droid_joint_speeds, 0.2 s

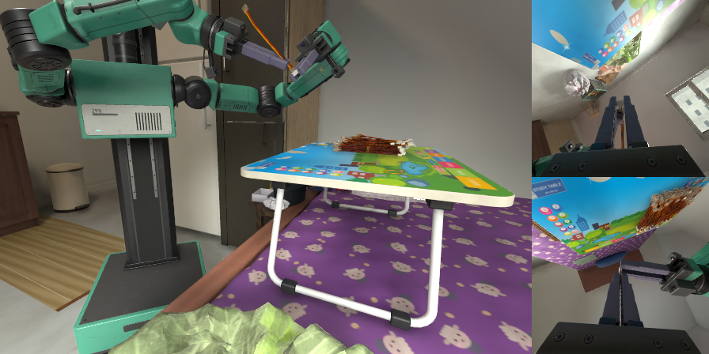R joints 104 -12 -76 63 -106 41 -125, 444 345 946, 45 81 -38, -66 59 46, 2. L joints -17 81 45 79 -53 85 90, 449 380 929, 58 -63 -51, 80 37 47, 12. Torso joints 494. Camera 962 119 835, -91 33 -23, 34 94 0

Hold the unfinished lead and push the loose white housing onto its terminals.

[0.00, 0.00, 0.00, 0.01, 0.00, 0.00, 0.00, 1.00, -0.01, 0.00, -0.02, -0.04, 0.04, 0.02, 0.00, 1.00, 0.000]
